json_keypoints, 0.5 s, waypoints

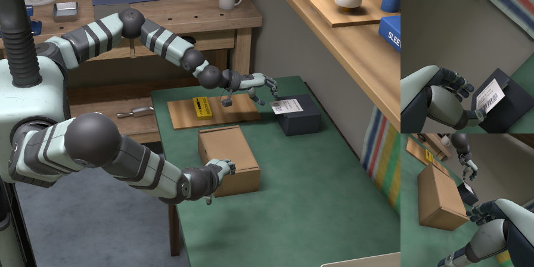R 470 -191 976, 22 28 -93, 58 74 36, 80, tips 13 -7 104, 18 86 105, 3 85 105, -10 86 102. L 717 182 964, 58 -1 -81, -81 0 -58, 32, tips 13 -17 104, 18 -61 105, 4 -61 106, -11 -62 102. Base. Camera 244 -1127 1835, 16 79 -59, 98 -19 0
{"right": {"points": [443.7, -224.8, 1087.7, 441.5, -227.9, 957.8, 498.9, -154.8, 993.2], "thumb": [12.7, -6.5, 104.4], "index": [17.7, 85.8, 105.1], "middle": [3.4, 85.3, 105.3], "ring": [-10.1, 86.0, 101.6]}, "left": {"points": [647.3, 182.9, 1061.3, 696.4, 181.7, 948.7, 738.5, 181.7, 979.1], "thumb": [12.6, -16.9, 104.4], "index": [17.5, -61.3, 105.1], "middle": [3.8, -61.4, 105.6], "ring": [-10.8, -62.0, 102.2]}, "base": [0.0, 0.0, 0.000]}

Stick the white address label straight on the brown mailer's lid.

{"right": {"points": [444.6, -223.9, 1088.1, 441.7, -227.7, 958.1, 500.0, -153.9, 993.5], "thumb": [12.5, -6.7, 104.7], "index": [17.3, 86.3, 105.0], "middle": [3.5, 85.4, 105.3], "ring": [-10.1, 85.7, 101.7]}, "left": {"points": [668.7, 183.1, 1029.3, 717.8, 181.7, 916.9, 759.5, 181.7, 946.8], "thumb": [12.3, -17.4, 104.6], "index": [17.5, -61.3, 105.8], "middle": [3.8, -61.6, 105.6], "ring": [-10.8, -61.8, 102.2]}, "base": [-0.2, -0.4, 0.001]}
